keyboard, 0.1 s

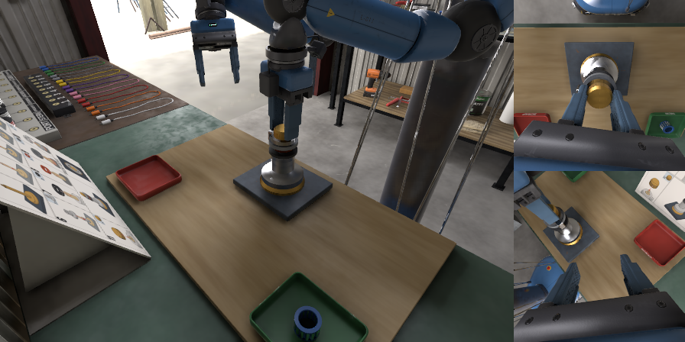R -90 225 655, 11 82 -56, -98 0 -18, 66. L 46 279 514, 0 100 0, 53 0 -85, 39. Base. Camera 441, -2 60 80, 100 3 0

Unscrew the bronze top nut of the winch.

L> q13 x11
